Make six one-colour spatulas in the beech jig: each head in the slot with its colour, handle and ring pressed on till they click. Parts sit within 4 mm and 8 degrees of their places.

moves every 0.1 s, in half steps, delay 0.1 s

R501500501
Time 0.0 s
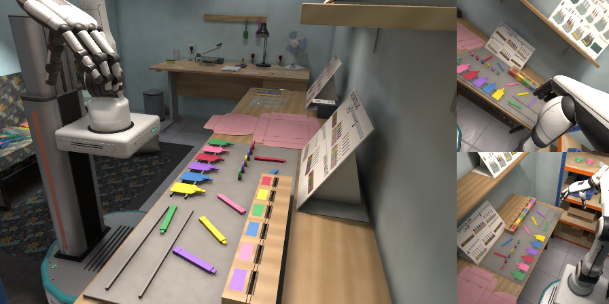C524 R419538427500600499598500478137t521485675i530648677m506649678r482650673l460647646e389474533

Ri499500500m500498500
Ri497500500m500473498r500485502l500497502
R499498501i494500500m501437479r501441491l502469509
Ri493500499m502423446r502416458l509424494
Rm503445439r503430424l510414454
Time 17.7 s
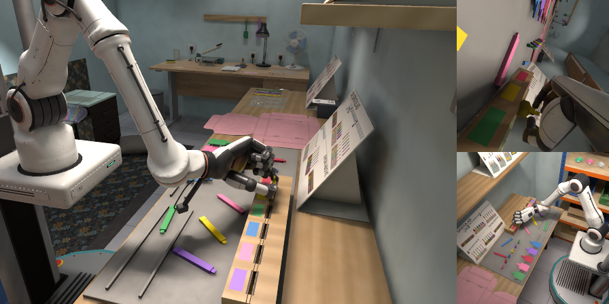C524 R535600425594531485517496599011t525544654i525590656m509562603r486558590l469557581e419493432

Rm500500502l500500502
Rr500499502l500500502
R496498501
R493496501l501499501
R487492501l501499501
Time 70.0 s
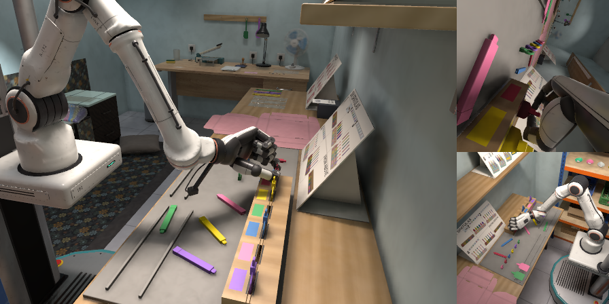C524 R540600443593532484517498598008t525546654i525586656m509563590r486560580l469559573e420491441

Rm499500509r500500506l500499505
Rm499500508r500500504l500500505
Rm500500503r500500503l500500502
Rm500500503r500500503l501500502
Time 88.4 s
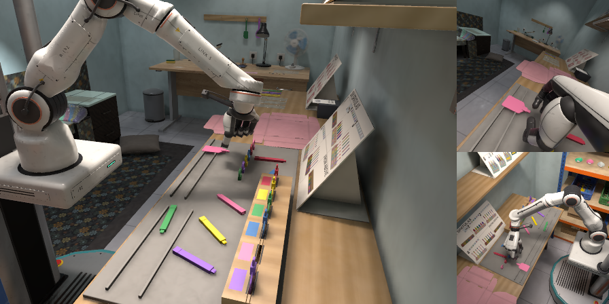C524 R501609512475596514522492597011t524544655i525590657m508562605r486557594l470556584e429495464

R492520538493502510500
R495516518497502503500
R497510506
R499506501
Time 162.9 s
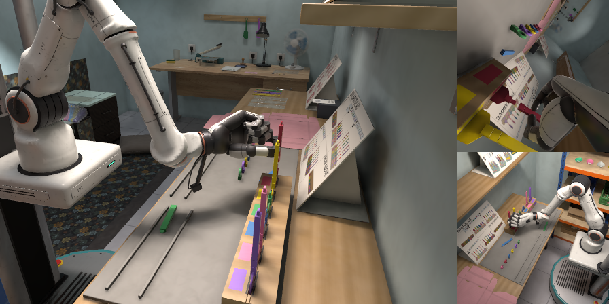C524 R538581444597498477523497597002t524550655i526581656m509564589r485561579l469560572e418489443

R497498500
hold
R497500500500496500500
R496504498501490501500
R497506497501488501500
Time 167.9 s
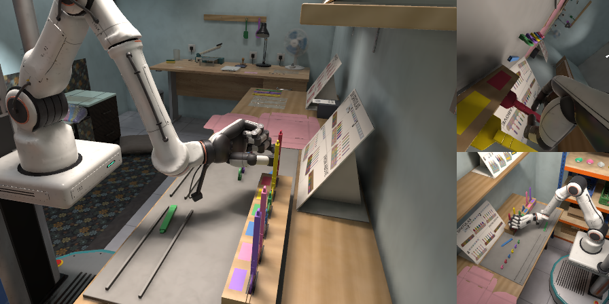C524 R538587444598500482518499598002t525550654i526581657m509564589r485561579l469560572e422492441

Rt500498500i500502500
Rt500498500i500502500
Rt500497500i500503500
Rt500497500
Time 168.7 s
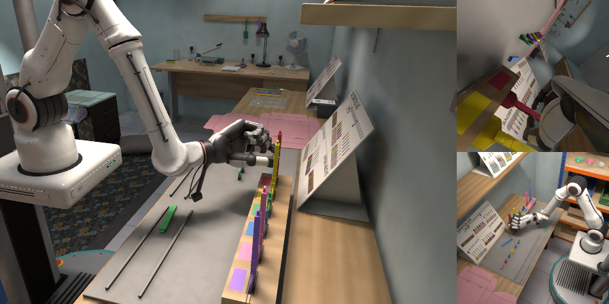C524 R538588444598500482518499598007t525546655i526587657m509561599r486557587l469557578e422492441

Rm500501506r500500503l501499506
Rm500500503r500500503l501499506
Rm500500502l501500502
Rr500500503l501500501
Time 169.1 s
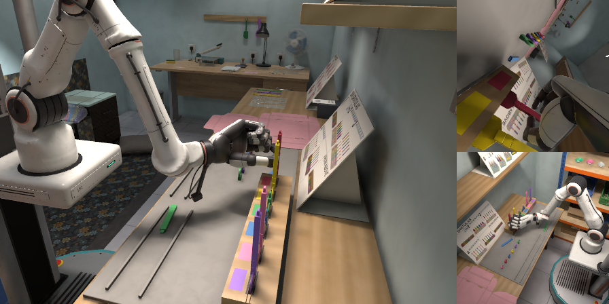C524 R538588444598500482518499598008t525546655i525588657m509561604r486557591l470556584e422492441

R497498500t500498500i500502499r500500503
R494496500
R487496501
R479494504501500501500
R471494507504500504500
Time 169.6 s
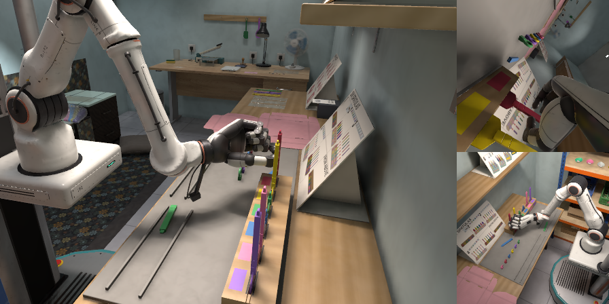C524 R536587444598500482518498598011t525544655i525590656m509561605r486557594l470556584e422492441

R469492510508502509500
R470494515514504517500
R475496518520504528500
R482500519527506535500
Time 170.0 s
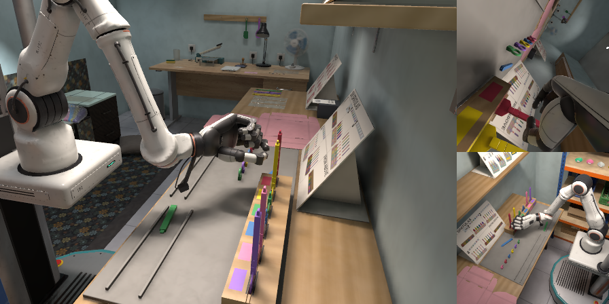C524 R530587447597515481521491597011t525544655i525590656m509561605r486557594l470556584e413486445

R494502520531510542500
R501504521532512544500
R505504520532514544500
R506506521530518543500
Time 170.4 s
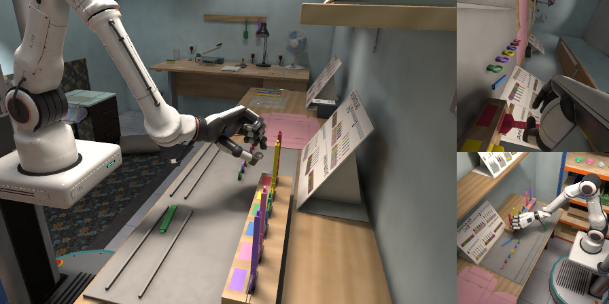C524 R529590451587546480533478592011t525544655i525590656m509561605r486557594l470556584e406482449

R509506522528522542500
R509506522526526539500
R509508522526530539500
R509508522523534536500
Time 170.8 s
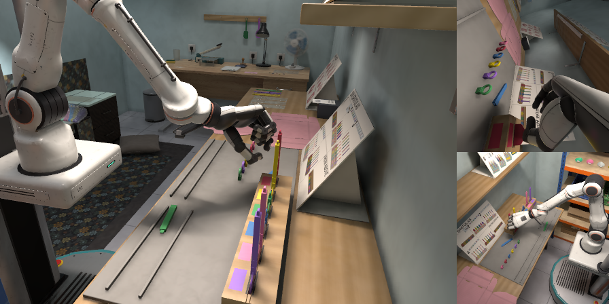C524 R530594456563575479557473578011t525544655i525590656m509561605r486557594l470556584e402479454

R509510522522538532500
R508512523517542527500
R508514523516544523500
R509512524516546523500
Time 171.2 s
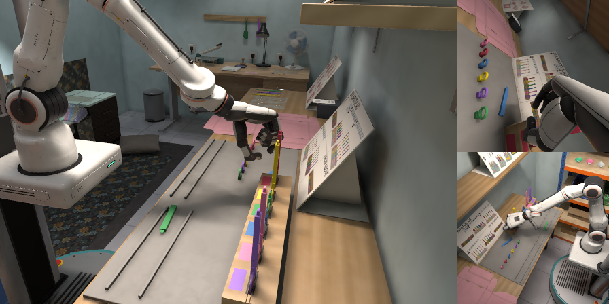C524 R531598461537590478583480553011t525544655i525590656m509561605r486557594l470556584e402479457

R509512522515548522500
R509512519513550520500
R511510517515550519500
R511510517512550516500
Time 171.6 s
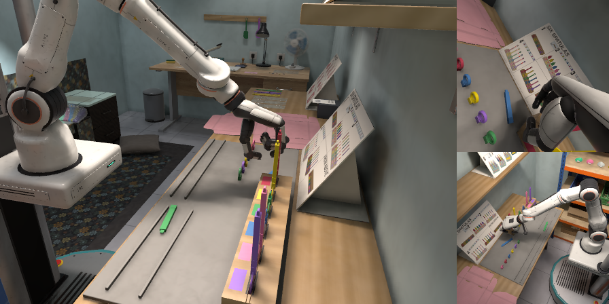C524 R533603466510598481599492511011t525544655i525590656m509561605r486557594l470556584e409482463

R508514517508550512500
R506516519505552509500
R505518517503554506500
R504522516501552501500
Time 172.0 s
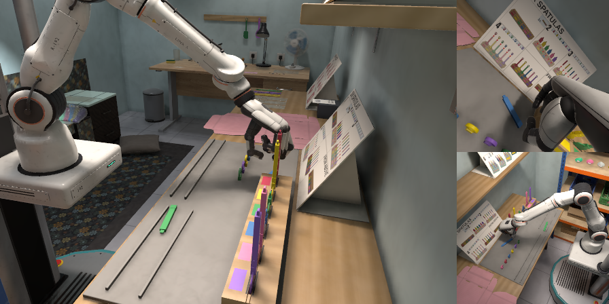C524 R534606470497599487597500476011t525544655i525590656m509561605r486557594l470556584e415486467

R502526514499546499500
R502528511497536500500
R500526508499524499500
R498522504499514499500
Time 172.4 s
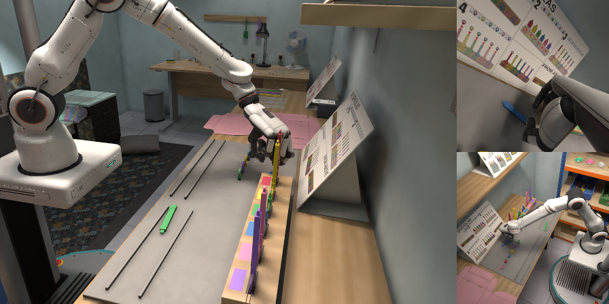C524 R535611473493599489584500446011t525544655i525590656m509561605r486557594l470556584e423491472

R497514500
R499508499
hold
hold
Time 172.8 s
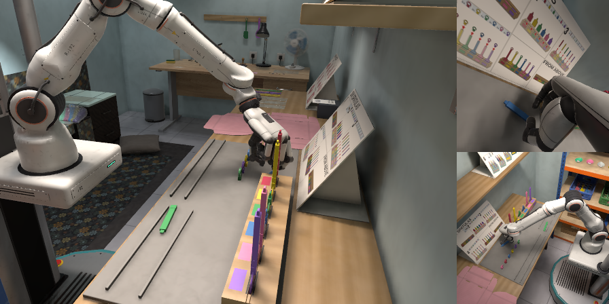C524 R535614474493599489582500443011t525544655i525590656m509561605r486557594l470556584e425493474

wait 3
R497504500
R499512501
R500524500
R500532500
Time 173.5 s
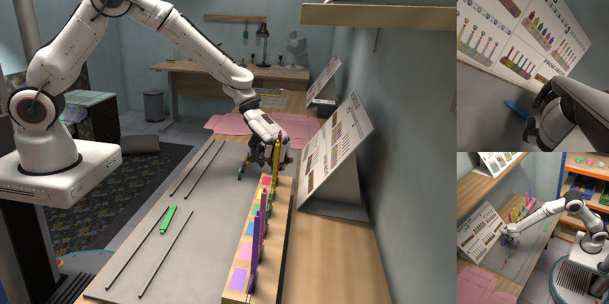C524 R534616474492599489582500443011t525544655i525590656m509561605r486557594l470556584e426494474

R499534499
R497528497
R497518497
R499508499
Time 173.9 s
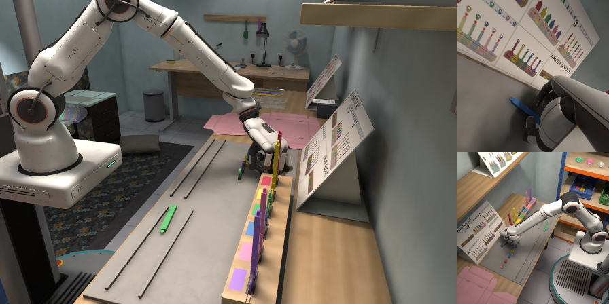C524 R535623474492599489582500443011t525544655i525590656m509561605r486557594l470556584e429497475

hold
R497498500
hold
hold
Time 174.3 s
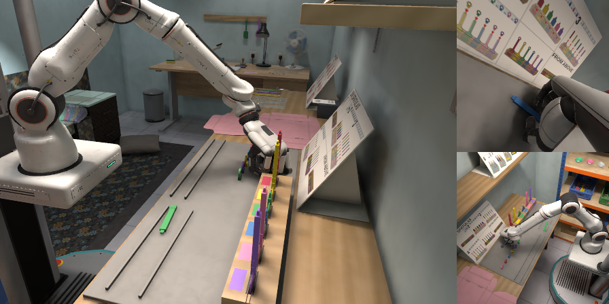C524 R535625474492599489582500443011t525544655i525590656m509561605r486557594l470556584e430497475

Rt500504500i500498500
Rt500506500i501492500
Ri501490500
Ri500495500
Rt500497500i499500500
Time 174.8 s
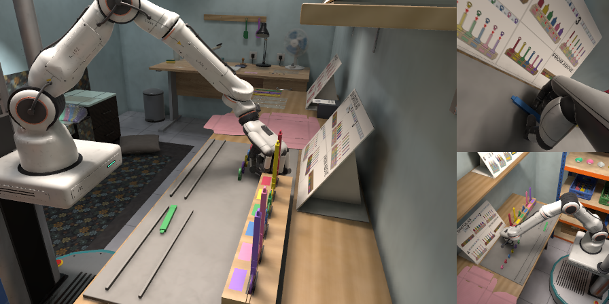C524 R535625474493599489582500443003t525549655i526584657m509561605r486557594l470556584e430497475

Rt500504497i501495497m500500498r500501498l500500499
Rt501512494i502487493m500500496r500500496l500500496
Rt502519491i504482490m500500495r500500496l501500496
Rt502517492m500500495r500500496l501501496
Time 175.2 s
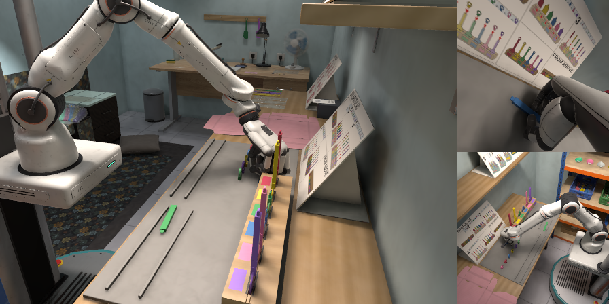C524 R535625474493599489582500443001t525549653i526581656m509561602r486557591l470556582e430497475

Rt502518492i503483491m500500495r500500496l501501496
Rm500500496r500501496
Ri501482490m500500496r500501496l500501497
Rm500500496r500501496l500501497
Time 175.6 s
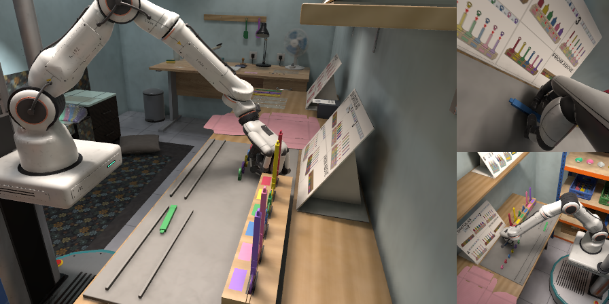C524 R535625474493599489582500443000t524550654i527581656m509562597r486557587l470557578e430497475

Rm500500496r500501496l500501497
R499498499t502517492i498484491m500501496r500501496l500501497
R499494499501498499500
R499486499t502516492i496485491m500502498r499502498l500501498
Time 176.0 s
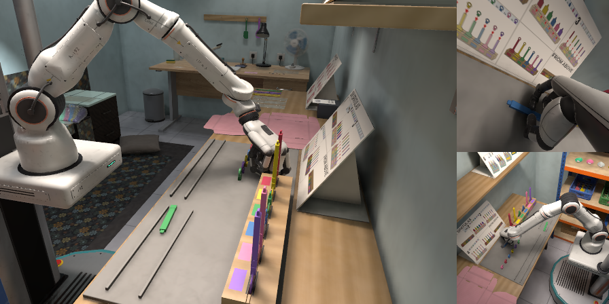C524 R535624474493599489582500443000t525550654i533580656m509562592r486558582l469558574e430497475

R497476497t502515493i495486492m500502498
R493462496t503514493i497487492r499502499
R488452492501502499500t504514493i501487492r500502499
R479440484503502497500t503513494i502489494
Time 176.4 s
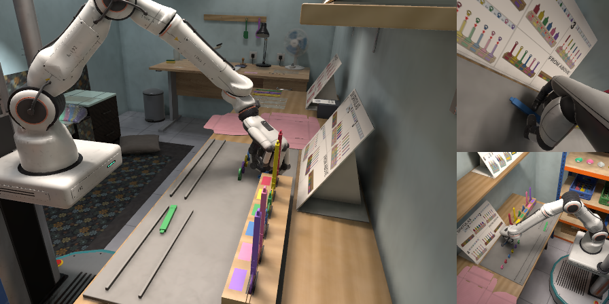C524 R534618473494599489582499443002t525549655i526580657m509564589r485560580l469559572e425493474

R470432473504504499500t502512494i501490494
R456428462506506497500i502490495
R445426453509508495500
R438426448510510493500
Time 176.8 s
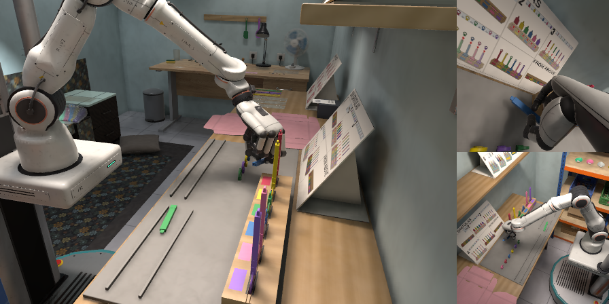C524 R527604467496600493580499440002t526549655i526580656m509564589r486561579l469559572e411483468

R437430444512512492500t502511494
R440434438519516488500i502491495
R444438429526520484500
R453448423532524478500
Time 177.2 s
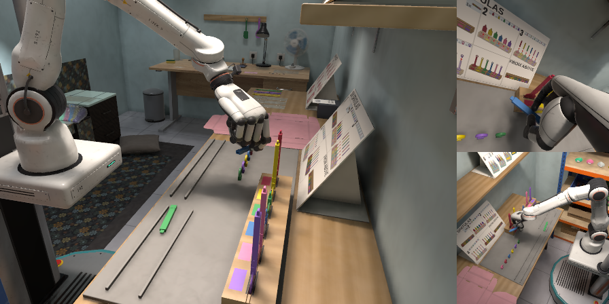C524 R516590457504600503575499434002t526549655i526580656m509564589r486561579l469559572e394477463

R463458422536528474500t502513494i502489494
R473468424535530473500t502513493
R478472427532530470500t502515493i502487494
R481478430529532467500
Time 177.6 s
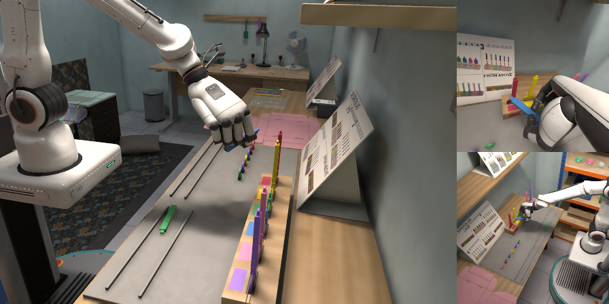C524 R508579440530591528559506419002t526549655i527580656m509564589r486561579l469559572e374474459

R483480431530534464500
R487484433528534463500
R492488433527534464500t501513494i501489494
R498494433527534464500
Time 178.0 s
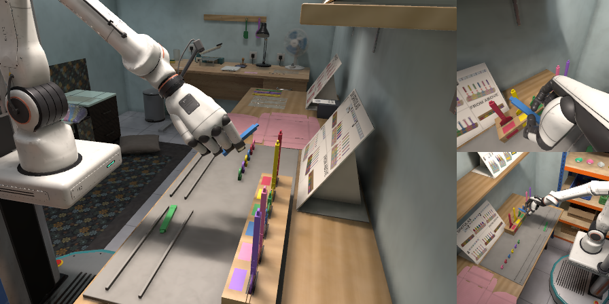C524 R507575427557574536542511410002t526549655i527580657m509564589r486561579l469559572e369474461

R505500432525534463500t501512495i501490495
R515508434521534464500i502491495
R522516439517536465500t502511495
R526520443511536468500i502491496
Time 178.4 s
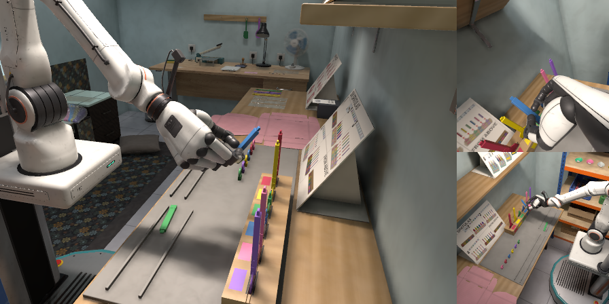C524 R511574411585545528521521404002t526549655i526580657m509564589r486561579l469559572e379474456

R529520449504536469500
R534522452497538473500t501511495
R534522454491540478500t501510495i501492496
R532524462488538481500
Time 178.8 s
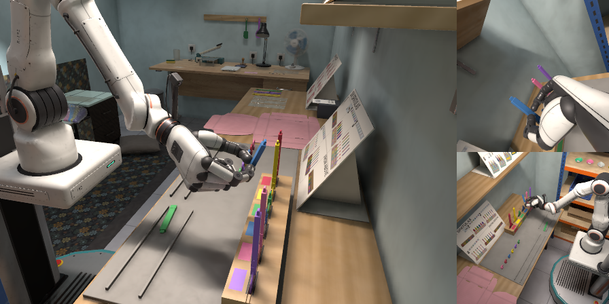C524 R517576400596526508503521402002t526549655i526580657m509564589r486561579l469559572e393477451

R528526468486532485500
R523526478489524488500
R516522488493518493500
R510518496496510496500
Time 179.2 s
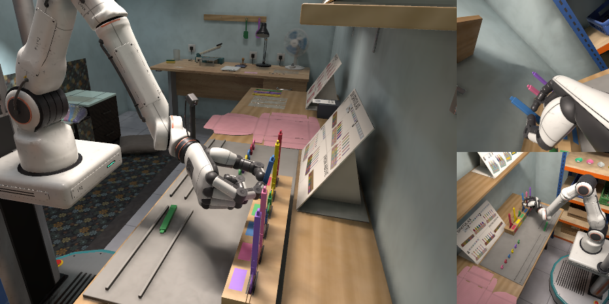C524 R523581390597516483481513403002t526549655i526580657m509564589r486561579l469559572e412485449

R506510500497504497500
hold
R500500503501500499500
hold
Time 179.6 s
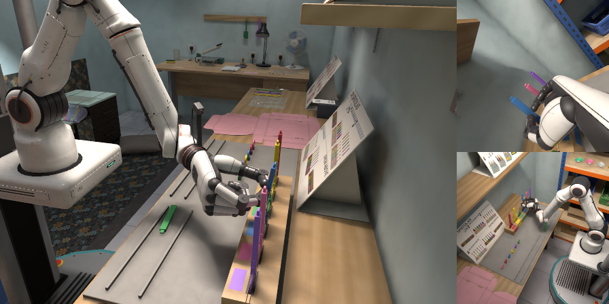C524 R524584389597513478477511403002t526549655i526580657m509564589r486561579l469559572e418488448

hold
R499500499494498497500
R499500499489494494500
R497502500482490492500
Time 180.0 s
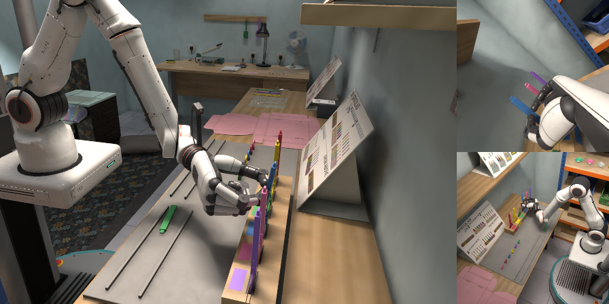C524 R524584389597511479478509403002t526549655i526580657m509564589r486561579l469559572e420489447

R496502501478486491500
R496502501481488491500
R497502500485490492500
R499500501490494495500
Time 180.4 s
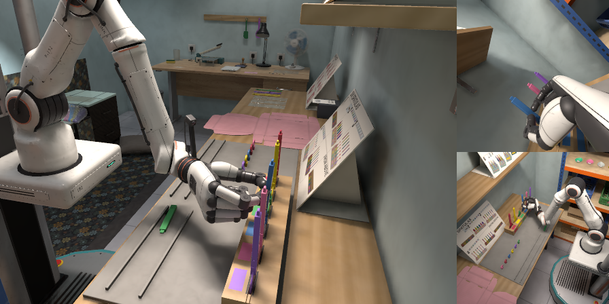C524 R524584390599503487487495401002t526549655i526580657m509564589r486561579l469559572e426495443

R497500500
hold
hold
hold
hold
